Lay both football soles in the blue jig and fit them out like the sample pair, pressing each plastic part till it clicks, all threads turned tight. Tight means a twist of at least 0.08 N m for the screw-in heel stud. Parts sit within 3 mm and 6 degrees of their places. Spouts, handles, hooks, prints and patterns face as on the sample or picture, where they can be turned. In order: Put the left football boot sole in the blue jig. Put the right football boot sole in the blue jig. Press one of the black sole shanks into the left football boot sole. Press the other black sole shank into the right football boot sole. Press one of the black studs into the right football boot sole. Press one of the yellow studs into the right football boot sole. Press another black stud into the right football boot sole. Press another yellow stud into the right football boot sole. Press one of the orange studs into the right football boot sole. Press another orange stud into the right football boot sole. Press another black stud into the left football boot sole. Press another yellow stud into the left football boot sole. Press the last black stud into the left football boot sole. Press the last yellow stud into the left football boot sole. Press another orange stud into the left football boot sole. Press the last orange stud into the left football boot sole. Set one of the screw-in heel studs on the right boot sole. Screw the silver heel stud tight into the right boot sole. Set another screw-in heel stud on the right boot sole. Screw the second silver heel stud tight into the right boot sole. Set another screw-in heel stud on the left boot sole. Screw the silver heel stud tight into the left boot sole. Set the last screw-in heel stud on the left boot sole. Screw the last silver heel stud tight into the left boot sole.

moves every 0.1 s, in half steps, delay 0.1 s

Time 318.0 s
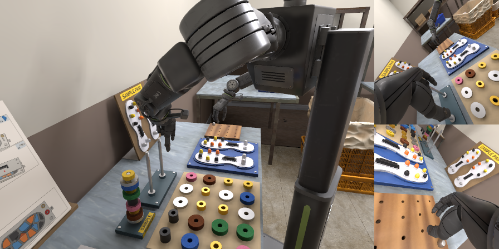C524 R543623549501600500412501452027t512519604i520559605m506559605r492534555l482533549e625543550 L485583409500600500486500401038t513495604i512427605m505464563r491467555l482467550e513503331

R462534578501484502500
R477544547501490502500
R490540522
R499530507
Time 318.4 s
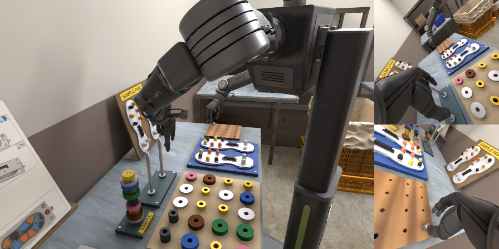C524 R535628565500600500418500443027t512519604i520559605m506559605r492534555l482533549e610549548 L485583409500600500486500401038t513495604i512427605m505464563r491467555l482467550e513503331

hold
R503508501
hold
hold
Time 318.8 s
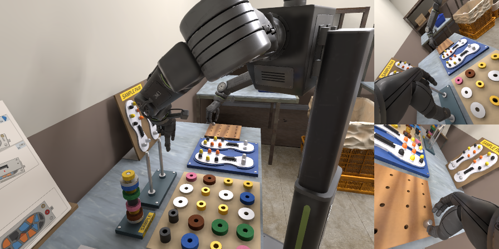C524 R535631566500600500418500443027t512519604i520559605m506559605r492534555l482533549e606551546 L485583409500600500486500401038t513495604i512427605m505464563r491467555l482467550e513503331

hold
hold
R506508499
R510518502500502500500t501502501i500498500m500498500l501499501
R508524503t501503500
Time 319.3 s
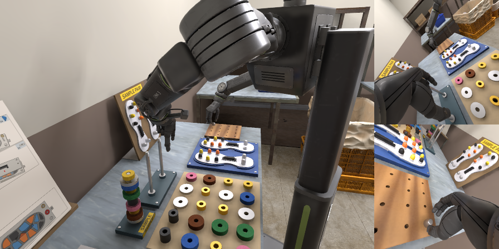C524 R535632566500600500418500443027t512519604i520559605m506559605r492534555l482533549e606551546 L485583409500600500486500401038t513495604i512427605m505464563r491467555l482467550e513503331

R505524502t501507499i499495499m500496499r500500498l501500499
R503518501t500504500i500495500m500496500r500499500l500501500
Rt500503500i500495500m500496500l500500501
R502504499t500502501m500496501r500500501l500500501
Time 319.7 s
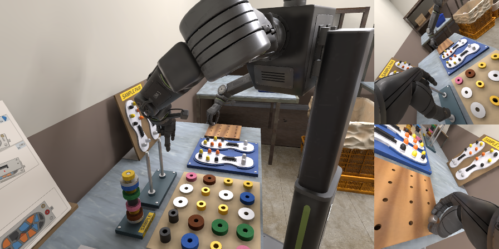C524 R536636566500600500417500444018t513524604i520554605m506555605r492534555l482533549e604553544 L485583409500600500486500401038t513495604i512427605m505464563r491467555l482467550e513503331

Rt500501500i500499500m499500500
Rt500506498i499498499m500499499r500501499l500500498
Rt501511496i499496498m500497497r500500497
R502498499t501512496i499495498m500496498
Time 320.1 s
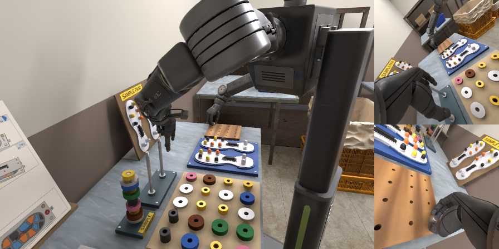C524 R536636566500600500417500444015t513525604i520552605m505553605r492534555l482533549e604554544 L485583409500600500486500401038t513495604i512427605m505464563r491467555l482467550e513503331

R502488499t501511497i499494499m500495499l501500498
R504466494500496500500r500500498
R508446483500490500500i499494498r500500498l501500498
R520434450500468500500i499493498r500500498l500500498
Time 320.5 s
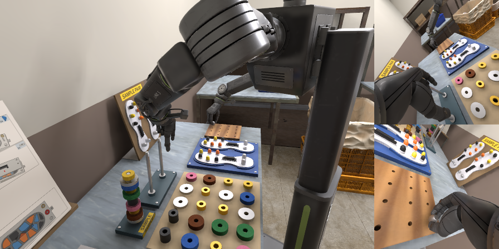C524 R536633566500600500418500443013t513527604i520552605m506552605r492534552l483533547e605553545 L485583409500600500486500401038t513495604i512427605m505464563r491467555l482467550e513503331

R533436416500444500500
R545452384500422500500t501511497r500500498l500500498e542472516
R552470366497410499500e528482509
R555484358497402499500e513492505
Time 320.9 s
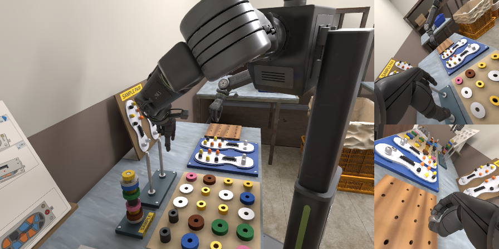C524 R541624553500600501439501421013t513527604i520552605m506552605r492533550l482533545e614548548 L485583409500600500486500401038t513495604i512427605m505464563r491467555l482467550e513503331

R555492358497398499500m499495498r500501498l500501499e498500501
R555494362497398499500
R552496364497398499500e471502499
R552496364497398499500e453488508
